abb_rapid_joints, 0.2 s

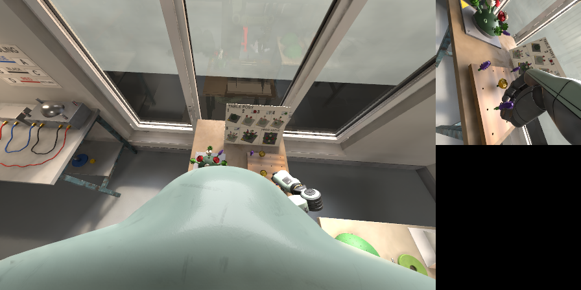R joints 70 2 99 40 -95 -106, 341 -340 91, 17 -24 -96, 81 59 0, 14, tips 20 38 148, 30 71 150, 8 71 149, -13 49 71. Torso joints 764. Base. Camera 96 4 943, 49 3 -87, 6 -100 0
MoveAbsJ [70.2,2.3,98.5,40.1,-95.2,-106.3], vmax, fine, tool0;
g_MoveTo 13.6;
Set_thumb [19.8,38.4,147.8];
Set_index [30.4,71.0,149.7];
Set_middle [8.1,71.1,149.3];
Set_ring [-13.4,49.2,71.0];
Set_torso [764.0];
Set_base [0.0,0.0,0.0];

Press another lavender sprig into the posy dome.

MoveAbsJ [70.2,2.4,98.8,40.1,-95.6,-106.0], vmax, fine, tool0;
g_MoveTo 0.0;
Set_thumb [21.8,64.4,137.8];
Set_index [28.4,57.1,144.7];
Set_middle [7.1,59.1,143.3];
Set_ring [-13.4,50.2,68.0];
